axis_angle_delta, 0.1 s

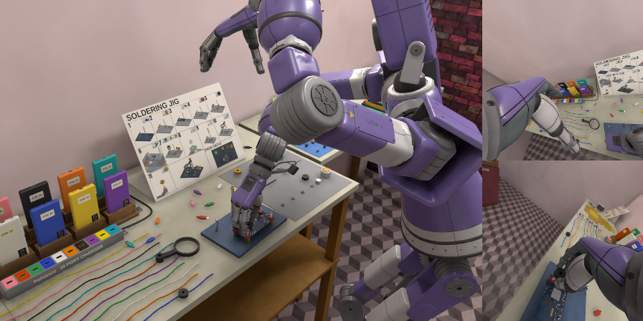R 423 71 78, 0 0 -100, 50 87 0, 17, tips 14 31 124, 23 64 125, 6 61 125, -10 42 56. L 464 110 541, 0 0 -100, -100 0 0, 96, tips 15 12 123, 21 -106 124, 4 -106 125, -13 -107 122. Base. Camera 281 1041 877, 14 -84 -52, -98 -19 3

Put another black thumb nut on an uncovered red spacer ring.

right position: 0.1 0.0 -0.1; gripper: 0.2; thumb: 0.1 1.0 -0.3; index: 0.0 -0.5 -0.1; middle: 0.0 -0.4 -0.2; ring: 0.0 0.0 0.0
left position: 0.0 0.0 0.0
base: 0.0 0.0 0.0
